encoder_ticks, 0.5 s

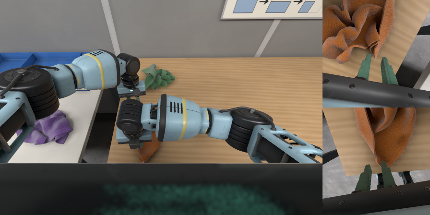R joints 66 0 -85 91 56 -91 82, 336 94 885, 4 6 -100, 11 -99 -5, 23. L joints 85 13 -100 53 95 -81 -129, 526 124 882, -19 -1 -98, -19 98 3, 23. Torso joints 515. Base. Head 0 52. Camera 90 0 1433, 62 0 -79, 0 -100 0
2802,2052,1079,3086,2684,1009,2976,23,3020,2194,910,2653,3134,1130,579,23,515,0,0,2048,2048,2640

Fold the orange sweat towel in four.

2797,2024,1048,3036,2678,1007,2933,20,3013,2136,849,2650,3050,1134,709,14,515,0,0,2048,2048,2640
